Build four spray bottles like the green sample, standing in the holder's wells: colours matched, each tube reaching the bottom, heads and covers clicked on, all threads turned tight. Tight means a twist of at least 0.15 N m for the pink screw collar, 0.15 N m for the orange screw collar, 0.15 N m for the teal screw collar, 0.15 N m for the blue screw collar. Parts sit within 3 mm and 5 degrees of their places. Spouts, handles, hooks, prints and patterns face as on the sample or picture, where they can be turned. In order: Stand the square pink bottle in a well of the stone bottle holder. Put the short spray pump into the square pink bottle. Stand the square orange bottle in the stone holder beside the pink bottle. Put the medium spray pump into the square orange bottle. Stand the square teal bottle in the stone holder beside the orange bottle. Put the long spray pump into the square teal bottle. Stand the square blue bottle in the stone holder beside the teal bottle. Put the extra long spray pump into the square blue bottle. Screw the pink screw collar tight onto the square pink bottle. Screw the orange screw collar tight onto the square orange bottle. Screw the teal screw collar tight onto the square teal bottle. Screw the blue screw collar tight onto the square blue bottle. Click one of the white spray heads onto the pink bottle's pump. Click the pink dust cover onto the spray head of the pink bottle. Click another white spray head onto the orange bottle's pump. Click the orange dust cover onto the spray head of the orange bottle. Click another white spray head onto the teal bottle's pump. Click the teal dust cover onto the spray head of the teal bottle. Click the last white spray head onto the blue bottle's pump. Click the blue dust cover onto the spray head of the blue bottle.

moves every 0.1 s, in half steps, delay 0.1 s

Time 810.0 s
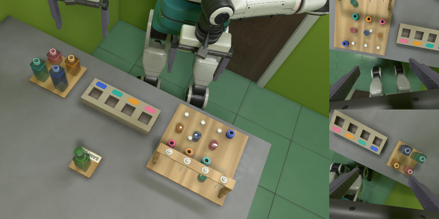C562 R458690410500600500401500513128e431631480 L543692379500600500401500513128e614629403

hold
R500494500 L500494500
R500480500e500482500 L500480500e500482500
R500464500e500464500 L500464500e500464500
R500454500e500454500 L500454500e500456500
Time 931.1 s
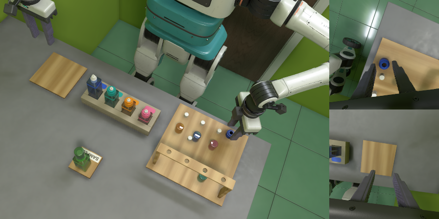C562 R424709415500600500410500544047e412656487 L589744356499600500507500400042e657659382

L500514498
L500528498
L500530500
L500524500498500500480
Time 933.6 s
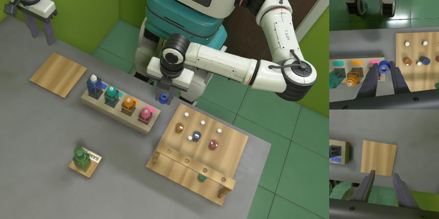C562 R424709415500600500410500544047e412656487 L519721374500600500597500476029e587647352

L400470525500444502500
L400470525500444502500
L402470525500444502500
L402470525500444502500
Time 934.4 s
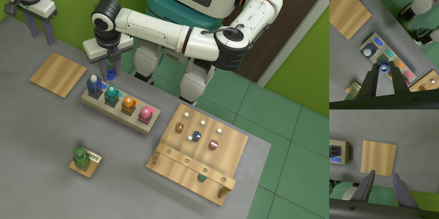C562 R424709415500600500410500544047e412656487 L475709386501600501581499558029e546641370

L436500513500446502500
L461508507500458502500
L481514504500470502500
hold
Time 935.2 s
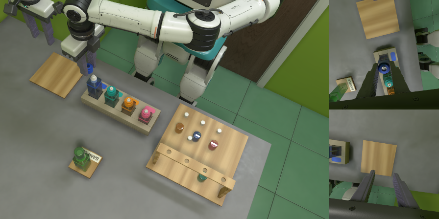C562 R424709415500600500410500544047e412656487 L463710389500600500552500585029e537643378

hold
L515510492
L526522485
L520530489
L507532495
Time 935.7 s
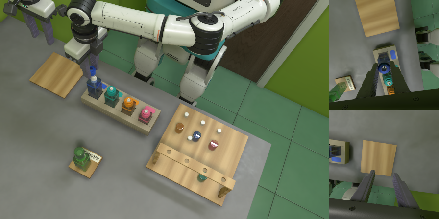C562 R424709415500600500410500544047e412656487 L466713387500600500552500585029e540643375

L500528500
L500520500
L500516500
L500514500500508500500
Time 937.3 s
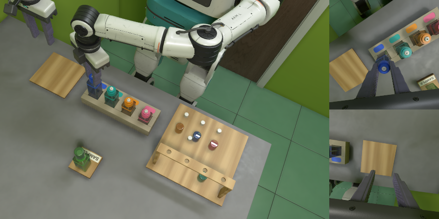C562 R424709415500600500410500544047e412656487 L466720386500600500548500413029e541651373

L500502500500608498500
L500502500500610498500
L502502500500610500500
L502502500500608500500
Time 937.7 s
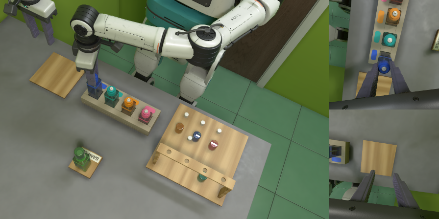C562 R424709415500600500410500544047e412656487 L466720387500600500468500405029e540652373

L500502500500608500500
L500502500500608498500
L500502500500608498500
L502502500500608500500
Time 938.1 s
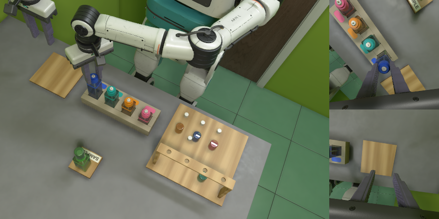C562 R424709415500600500410500544047e412656487 L466720387500600500409500458029e540653373

L502502500500608500500
L500502500500608500500
L500502500500608500500
L500502500500608500500
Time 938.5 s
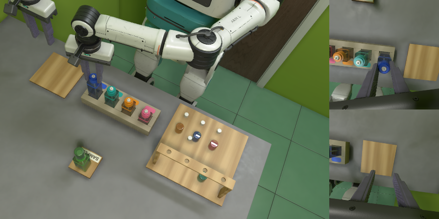C562 R424709415500600500410500544047e412656487 L467721387500600500408500538029e541653372

L500502500500608500500
L500502500500608500500
L500502500500610500500
L500502500500602500500
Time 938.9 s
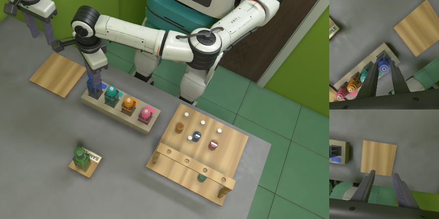C562 R424709415500600500410500544047e412656487 L467721387500600500465500594029e541654372

L500502500500562500500
L500502500500522500500
hold
hold
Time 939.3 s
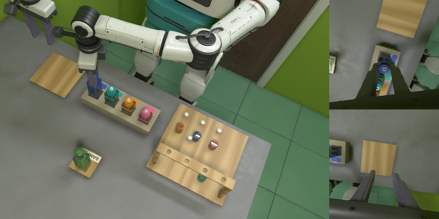C562 R424709415500600500410500544047e412656487 L467721386500600500503500600029e541654372

L500502500500498500510
L500502500500498500508
hold
hold
L500500500500492500500
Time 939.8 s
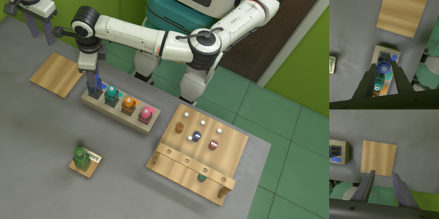C562 R424709415500600500410500544047e412656487 L467721387500600500503500600039e541654372

L500498500500454500500
L500500500500412500500
L498500500500394500500
L500500500500392500500
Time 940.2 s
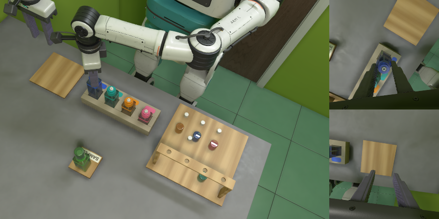C562 R424709415500600500410500544047e412656487 L467721387500600500459500591037e541654372

L500498500500392500500
L500500500500390500500
L500500500500390500500
L500500500500390500500
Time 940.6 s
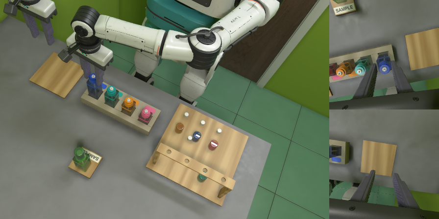C562 R424709415500600500410500544047e412656487 L467721386500600500409500542037e541653373

L500500500500392500500
L500500500500392500500
L500500500500390500500
L500500500500390500500
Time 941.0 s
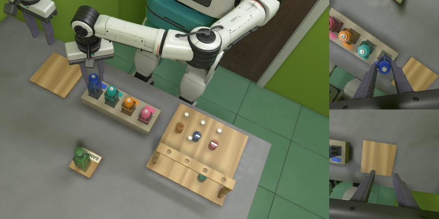C562 R424709415500600500410500544047e412656487 L467721386500600500412500452037e540652373

L500500502500392502500
L500500502500392502500
L500500500500390500500
L500500498500390500500
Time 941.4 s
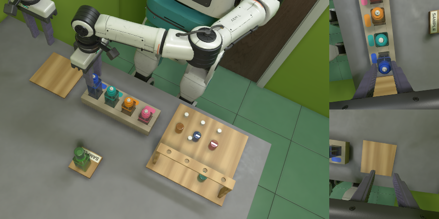C562 R424709415500600500410500544047e412656487 L467721387500600500477500403037e540652373

L500500500500390500500
L500500500500390500500
L498500500500392500500
L500500500500392500500
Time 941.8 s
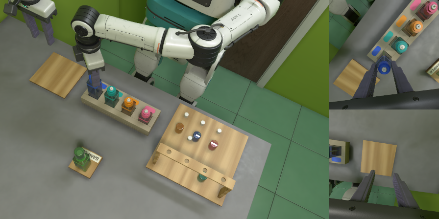C562 R424709415500600500410500544047e412656487 L467721387500600500548500412037e540651373

L500500500500390500500
L500500500500390500500
L500500500500392500500
L500500500500392500500
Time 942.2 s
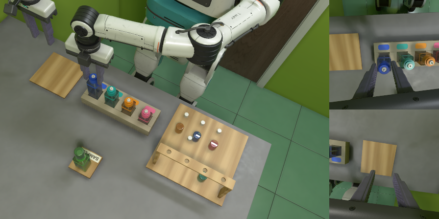C562 R424709415500600500410500544047e412656487 L467721387500600500597500476037e540650373

L500500500500390500500
L500500500500390500500
L500500500500392500500
L500500500500398500500
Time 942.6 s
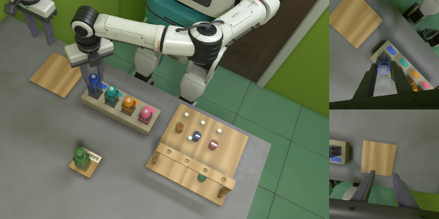C562 R424709415500600500410500544047e412656487 L467721387500600500583500555037e540648373

L500500500500436500500
hold
L500500500500498500500
L500500500500500500485
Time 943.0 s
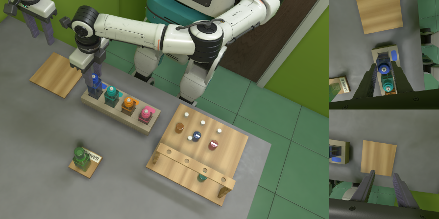C562 R424709415500600500410500544047e412656487 L466721387500600500548500588037e540647373

hold
hold
hold
hold
hold
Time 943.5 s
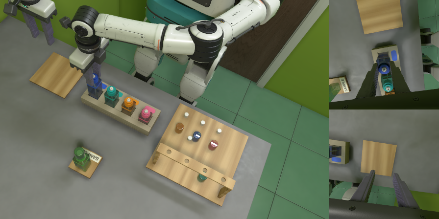C562 R424709415500600500410500544047e412656487 L466721387500600500548500588029e540647373

L500500500500508500500
L500500500500546500500
L500500500500588500490
L500500500500606500500
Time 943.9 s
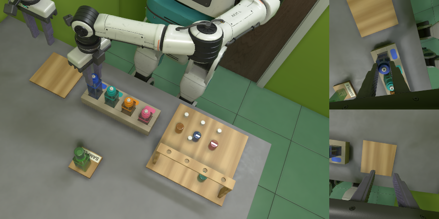C562 R424709415500600500410500544047e412656487 L467721387500600500575500567029e540648373

L500500500500608500500
L500500500500610500500
L500500500500610500500
L500500500500610500500
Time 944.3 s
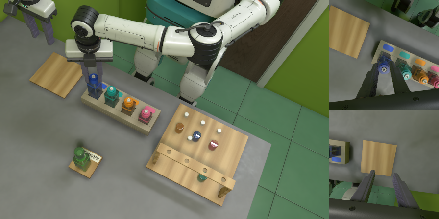C562 R424709415500600500410500544047e412656487 L467721387500600500600500500029e540649373

L500500500500610500500
L500500502502610500500
L500500502502608500500
L500500502500608500500
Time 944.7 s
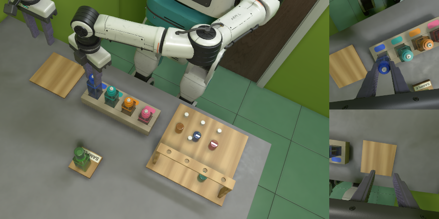C562 R424709415500600500410500544047e412656487 L467721386500600500567500426029e540651373

L500500502500610500500
L500500502502610500500
L500500500502610500500
L500500502502610500500
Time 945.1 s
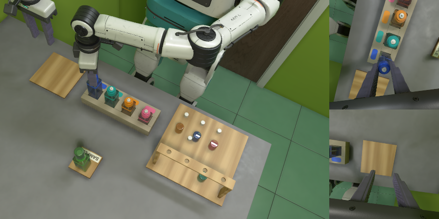C562 R424709415500600500410500544047e412656487 L467721386500600499491499400029e540652373

L500500502502610500500
L500500502502610500500
L500500502502610498500
L500500502500610498500
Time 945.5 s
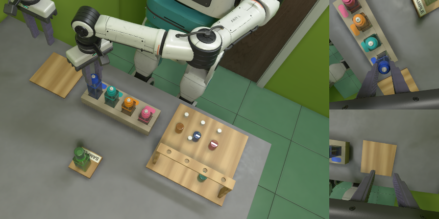C562 R424709415500600500410500544047e412656487 L466721386500600500414500448029e540653373

L500500502500610500500
L500502500502610500500
L500502500502608500500
L500500500500608500500
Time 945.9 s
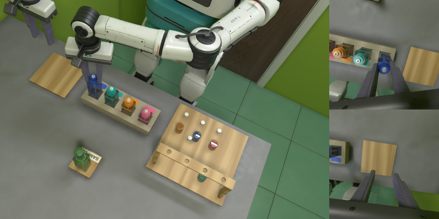C562 R424709415500600500410500544047e412656487 L467721386500600500402500519029e540653373

L500500500500610500500
L500500500500610500500
L500500500500610500500
L500500502500610500500
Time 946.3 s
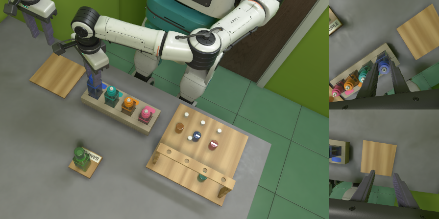C562 R424709415500600500410500544047e412656487 L467722386500600500447500585029e540654373

L500500502500602500500
L500500500500564500500
hold
hold
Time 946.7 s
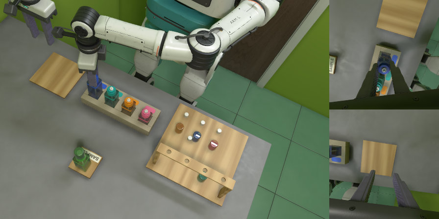C562 R424709415500600500410500544047e412656487 L467722387500600499504501600029e540654373

hold
L500500500502500500510
L500500500500500500508
L500500502500500500500
hold
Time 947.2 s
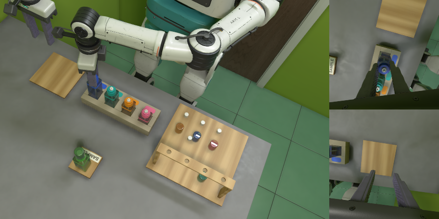C562 R424709415500600500410500544047e412656487 L467722387500600500504500600039e540654373

L500500500500476500500
L500500498500432500500
L500500500500402500500
L500500500500392500500
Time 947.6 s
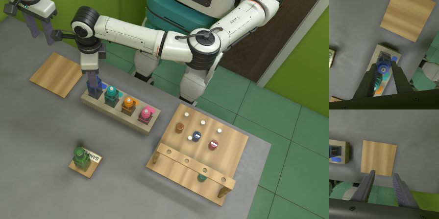C562 R424709415500600500410500544047e412656487 L467722387500600500471500596037e540654373

L500500500500390500500
L500500500500390500500
L500500500500390500500
L500500500500392500500
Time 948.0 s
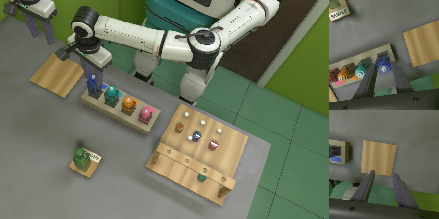C562 R424709415500600500410500544047e412656487 L467722387500600500410500543037e540654373

L500500500500392500500
L500500500500390502500
L500500500500390502500
L500500500500392500500
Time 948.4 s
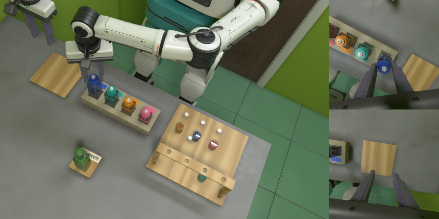C562 R424709415500600500410500544047e412656487 L467722387500600500404500472037e540653373

L500500500500416500500
L500500500500460500500
L500500500500490500500
hold
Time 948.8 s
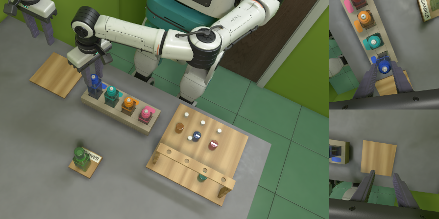C562 R424709415500600500410500544047e412656487 L467722387500600500436500423037e540653373

L500500500500500500485
hold
hold
hold
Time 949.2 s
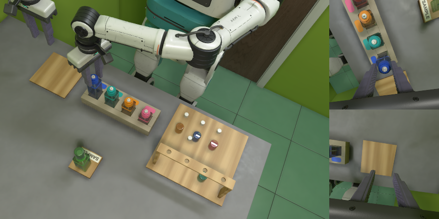C562 R424709415500600500410500544047e412656487 L467722387500600500436500423031e540653373

hold
hold
L500500500500522500500
L500500500500562500490
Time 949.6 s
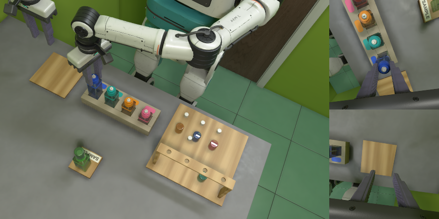C562 R424709415500600500410500544047e412656487 L467722387500600500431500427029e540653373

L500500500500588500500
L500500500500594500500
L498500500500596500500
L498500500500596500500
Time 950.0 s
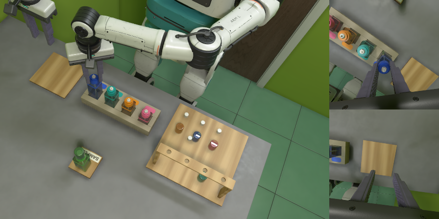C562 R424709415500600500410500544047e412656487 L467722387500600500401500488029e540653373

L498500500500596500500
L500500500500596500500
L500500502502598502500
L500500502502600500500
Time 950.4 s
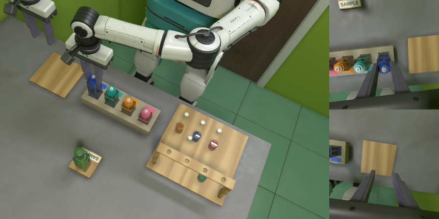C562 R424709415500600500410500544047e412656487 L467722387500600500413500549030e540654373

L500500500500600500500
L498500502500600500500
L500500500500576500500
L500500502500538502500
